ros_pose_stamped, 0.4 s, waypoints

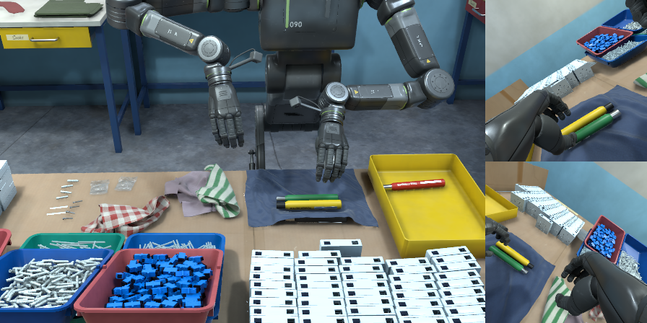R 443 -223 172, 4 14 -99, 99 9 5, 30, tips 15 24 124, 21 69 125, 4 69 125, -13 70 121, -28 72 109. L 472 -12 75, 38 -17 -91, -92 4 -39, 32, tips 15 -23 124, 21 -71 125, 4 -71 126, -13 -71 122, -27 -73 109. Base. Camera 1562 -225 808, -85 1 -53, 2 100 -1
right_pose: {position: {x: 0.4435, y: -0.2225, z: 0.1719}, orientation: {x: -0.670, y: -0.739, z: -0.066, w: 0.035}}
right_gripper: {position: 0.0302}
right_thumb: {thumb_x: 0.0149, thumb_y: 0.0240, thumb_z: 0.1243}
right_index: {index_x: 0.0212, index_y: 0.0692, index_z: 0.1254}
right_middle: {middle_x: 0.0038, middle_y: 0.0693, middle_z: 0.1254}
right_ring: {ring_x: -0.0126, ring_y: 0.0698, ring_z: 0.1214}
right_little: {little_x: -0.0278, little_y: 0.0721, little_z: 0.1094}
left_pose: {position: {x: 0.4723, y: -0.0115, z: 0.0754}, orientation: {x: -0.665, y: 0.716, z: -0.195, w: 0.085}}
left_gripper: {position: 0.0325}
left_thumb: {thumb_x: 0.0149, thumb_y: -0.0231, thumb_z: 0.1242}
left_index: {index_x: 0.0214, index_y: -0.0705, index_z: 0.1254}
left_middle: {middle_x: 0.0043, middle_y: -0.0706, middle_z: 0.1255}
left_ring: {ring_x: -0.0127, ring_y: -0.0712, ring_z: 0.1217}
left_little: {little_x: -0.0275, little_y: -0.0729, little_z: 0.1095}
base: {forward: 0.0000, left: 0.0000, turn_left: 0.000}

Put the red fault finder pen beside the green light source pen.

right_pose: {position: {x: 0.4435, y: -0.2224, z: 0.1719}, orientation: {x: -0.670, y: -0.739, z: -0.065, w: 0.035}}
right_thumb: {thumb_x: 0.0146, thumb_y: 0.0234, thumb_z: 0.1239}
right_middle: {middle_x: 0.0038, middle_y: 0.0703, middle_z: 0.1254}
right_ring: {ring_x: -0.0126, ring_y: 0.0699, ring_z: 0.1214}
right_little: {little_x: -0.0278, little_y: 0.0721, little_z: 0.1093}
left_pose: {position: {x: 0.4611, y: 0.0730, z: 0.1081}, orientation: {x: -0.699, y: 0.703, z: -0.127, w: 0.024}}
left_gripper: {position: 0.0330}
left_thumb: {thumb_x: 0.0151, thumb_y: -0.0227, thumb_z: 0.1243}
left_index: {index_x: 0.0214, index_y: -0.0707, index_z: 0.1253}
left_middle: {middle_x: 0.0043, middle_y: -0.0708, middle_z: 0.1255}
left_ring: {ring_x: -0.0127, ring_y: -0.0713, ring_z: 0.1217}
left_little: {little_x: -0.0275, little_y: -0.0731, little_z: 0.1095}
